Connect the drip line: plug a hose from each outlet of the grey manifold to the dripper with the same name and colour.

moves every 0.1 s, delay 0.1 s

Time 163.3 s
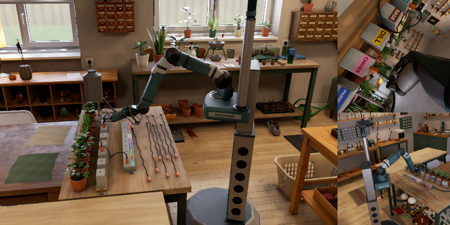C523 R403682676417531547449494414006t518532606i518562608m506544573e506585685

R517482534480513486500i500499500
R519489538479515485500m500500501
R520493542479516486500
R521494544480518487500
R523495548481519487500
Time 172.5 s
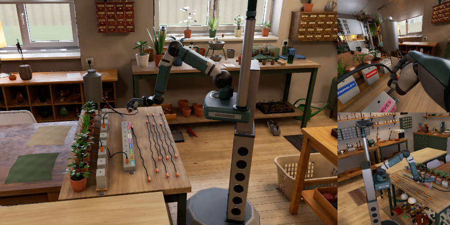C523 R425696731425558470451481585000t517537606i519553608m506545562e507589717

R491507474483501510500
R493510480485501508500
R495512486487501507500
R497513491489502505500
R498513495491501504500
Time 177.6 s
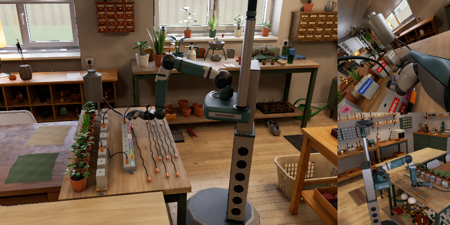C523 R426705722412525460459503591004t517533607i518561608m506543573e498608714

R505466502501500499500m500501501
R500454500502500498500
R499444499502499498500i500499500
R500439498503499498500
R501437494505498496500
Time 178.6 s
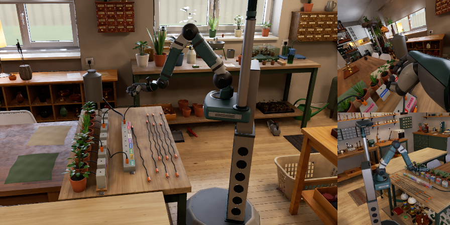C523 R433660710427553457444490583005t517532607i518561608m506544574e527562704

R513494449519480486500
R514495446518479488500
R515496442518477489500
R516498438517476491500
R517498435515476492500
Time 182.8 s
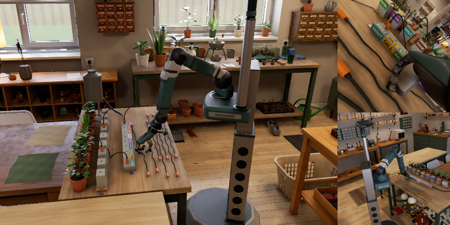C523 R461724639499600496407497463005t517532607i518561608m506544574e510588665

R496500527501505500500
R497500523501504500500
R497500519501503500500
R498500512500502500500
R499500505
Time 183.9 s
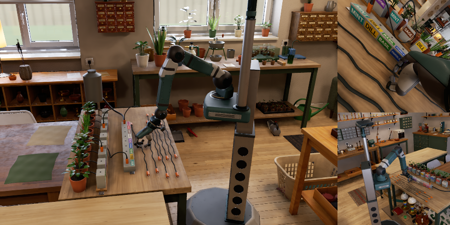C523 R459725654498600497404497474005t517532607i518561608m506544574e507587674

R498500525502503500500
R498500532502504500500
R498500537502505500500
R498500540503506501500
R497500542503506501500
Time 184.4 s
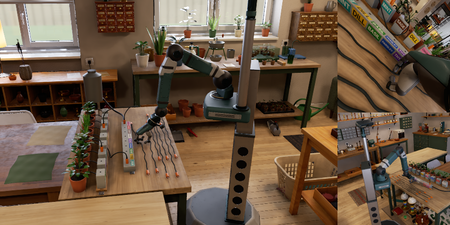C523 R457724669497600501402497481005t517532607i518561608m506544574e505586683

R496500543503506500500
R496500543503507500500
R496500543502507500500
R497500539502506500500
R497500534502505500500
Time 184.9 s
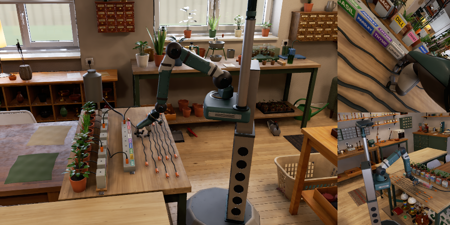C523 R455724691497600505400497492005t517532607i518561608m506544574e505586695

R498500527502504500500
R498500521501503500500i500501500
R499500512
hold
R500500501500500500500
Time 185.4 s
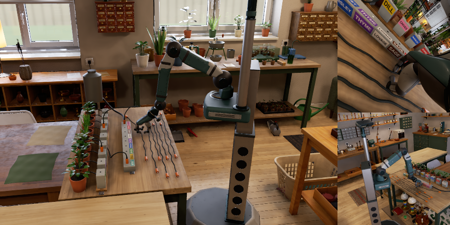C523 R454724701497600507400498498006t517532607i518562608m506544574e505587700

hold
hold
hold
R501493496497503501500t500492501i499509500
R502486489494506502500i498511500
R504482477491506503500t500493500i499507499
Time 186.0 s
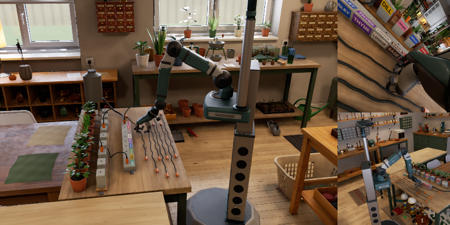C523 R455723700497600505400497501012t517528607i518566608m506544574e505586700

R505482465490505503500t500497499i500501500
R506484452490502503500i500499500
R508487443490499502500
R509490438491496501500
R509493436491495500500
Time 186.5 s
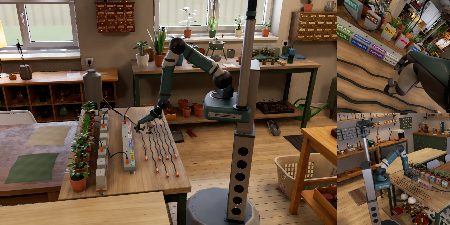C523 R458714677492599488400493506018t517524607i517570608m506544574e509579690

R508495435491495500500
R508497435491495500500
R509499438491495500500
R508501443492496499500
R507503450493497499500
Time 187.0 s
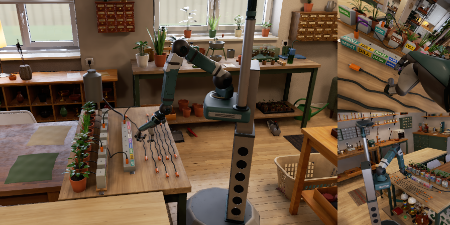C523 R462712645494596472400493498018t517524607i517570608m506544574e513579672

R506505457493498499500
R505509466494499499500
R504514475495500499500
R503515485496501499500
R502514493497502499500
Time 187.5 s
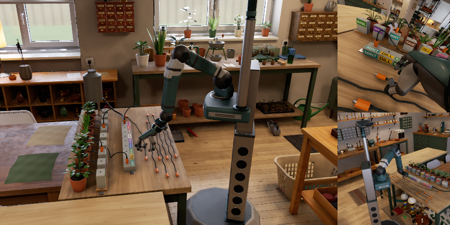C523 R465717626497592462400495496018t517524607i517570608m506544574e514585661

R501508497498501500500
hold
R500500500
hold
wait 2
R500507501t500505500i500495500
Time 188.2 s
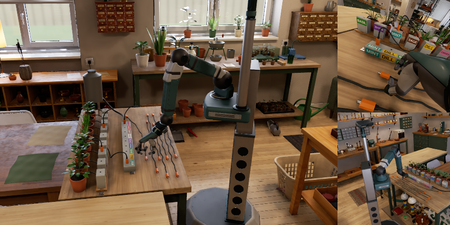C523 R465720625497592460400496497018t517524607i517570608m506544574e512588659

R500514501
R500514501i501495500
R500507500i501495500
Rt500501500i501495500
R500502500t500502500i500495500
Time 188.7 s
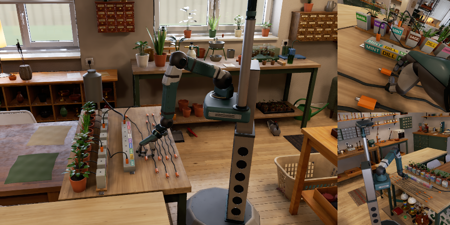C523 R465724625497592460400496497009t518529607i518562608m506544574e510593658

Rt500503500i500495500
Rt500504500i500495500
Rt500505500i501495500
Rt500505500i501495500
Ri501495500
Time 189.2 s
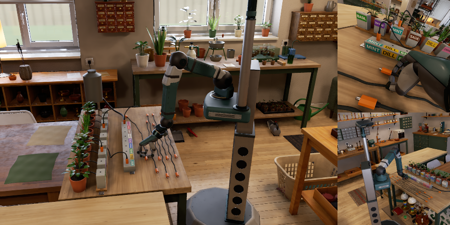C523 R465725625497592460400496497003t518532607i519556608m506544574e510593658

Rt499504499i500495499
Rt500503498i501496498
Rt501510494i502491494m500500497
Rt501516491i503486490
Rt501511495i502490494m500500497
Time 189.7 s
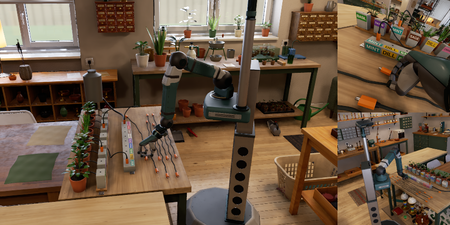C523 R465725625497592460400496497000t518535606i519552607m507544573e510593658

Rt500508497i501493497m500500497
R501498497i501493496m500500497
R501496492500498500500m500500497
R502496484500496500500t501509496i502492495m500500497
R503497476500495500500
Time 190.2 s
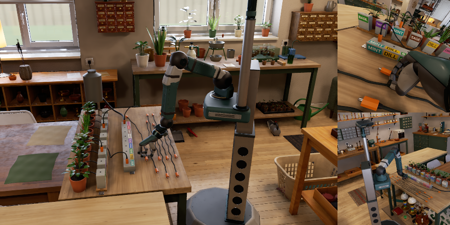C523 R465724623498592460400496495000t518535606i519552608m507544568e511592658

R504498470500494500500m500500497
R506499466500494500500
R506499467499494500500m500500497
R505500470500494500500
R504500476500495500500t501510495i502491494m500501498
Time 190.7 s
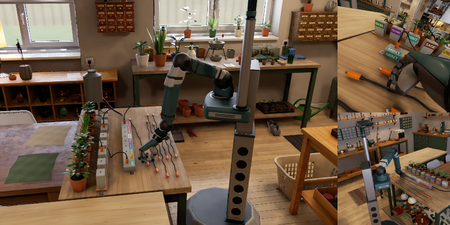C523 R468723606502592460401496484000t518535606i519552608m507544564e515594650

R503500481500497500500
R503500488499498500500i502490494
Rt501511495
hold
Rt501511494
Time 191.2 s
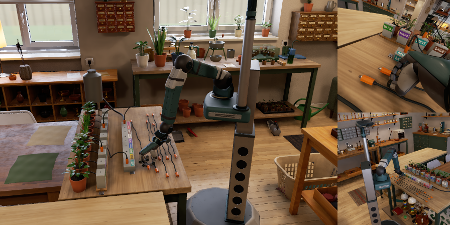C523 R469724600504592460402495481000t518535607i519552608m507545563e517594647

hold
R499494500501499501500
R499486501501498502500
R499474502502496504500
R498464502504494506500
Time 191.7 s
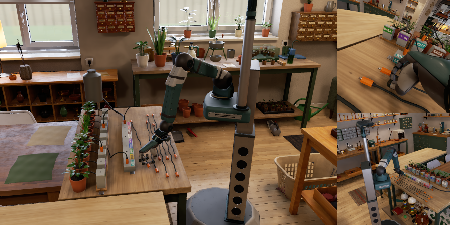C523 R469720600503592461403494479000t518535607i519552608m507545563e517592648

R497452502505492508500
R497443502506490510500
R497437502507489511500t501512494i502489493
R497434502507489512500t501514492i502487491
R496434504508488513500t502516491i503486490
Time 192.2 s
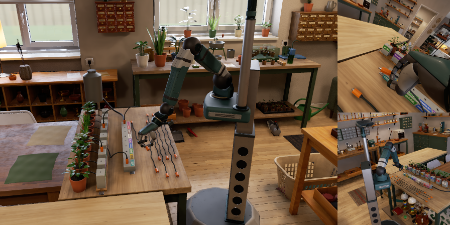C523 R467692602492595470410480462000t518536607i519552608m507545563e527573656

R494436505510487515500t502517490i503484489
R491443508512486518500t502518489i503484488
R488453511514486520500
R484466513515486522500
R482478515516487523500
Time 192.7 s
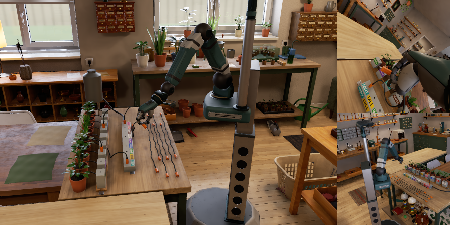C523 R461662607466593486431465436000t518536606i519551608m507545563e542557669

R479488517517488523500
R478495519518490523500
R477501520518491523500
R475504521519492523500
R472514523519494522500
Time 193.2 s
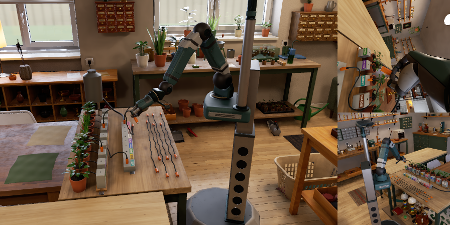C523 R449657616432573503461467414000t518536606i519551608m507545563e541557671

R470526525519496521500
R473540523517497518500
R481552517514498515500
R490554509511498511500
R496552505509497509500
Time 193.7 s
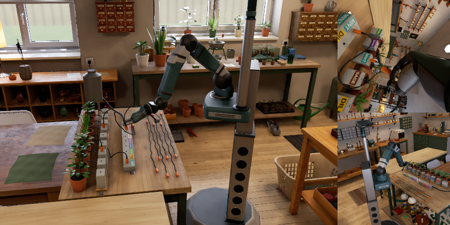C523 R436675627412544516475484405000t518536606i519551608m507545563e524571666

R499546503508498508500
R500541502507498507500
R500535501506498505500
R500528501504499504500
R500522501503499504500
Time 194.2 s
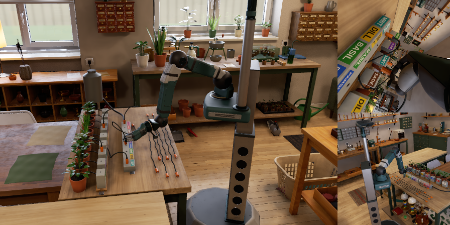C523 R434696628406531517480493402000t518536606i519551608m507545563e510592659

R500516500503499503500
R500510500
hold
hold
hold
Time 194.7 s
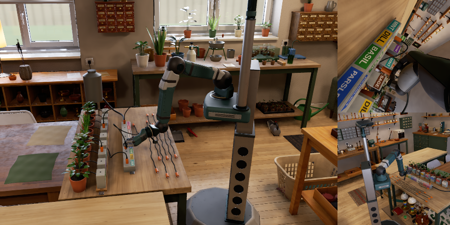C523 R434702628405527517481496402000t518536606i519551608m507545563e507599658

hold
hold
R501501499501500501500
R502502499502499501500
R502503499502499501500
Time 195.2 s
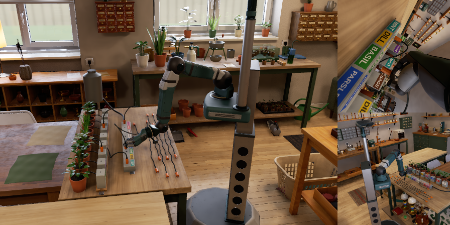C523 R435703628405526517482497402000t518536606i519551608m507545563e507600658

R502503499502499501500
hold
R501502500
R501503500
R500504500
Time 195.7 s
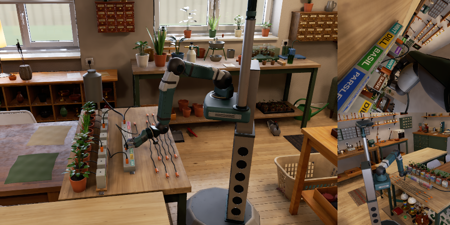C523 R435704628405525516483499402000t518536606i519551608m507545563e507601657

R500504500
R500505501
hold
R500503500500500500500
hold
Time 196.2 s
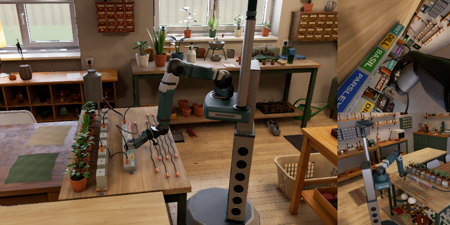C523 R435705628404525517483498402000t518536606i519551608m507545563e506602657

hold
hold
R501505502t502517490i503485489
R502508503t502515491i503486490
R502511502t502514492i503487491
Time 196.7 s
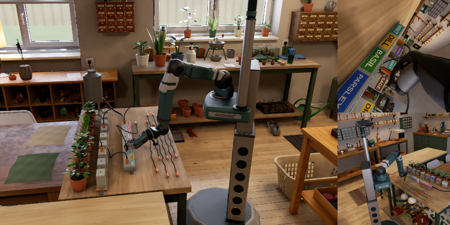C523 R435705628404524517483498402000t517536606i519552608m507545563e506603657

R502512502t502513493
R502513502i503488492
R500512502
R501511502t502512493
Rt502512494
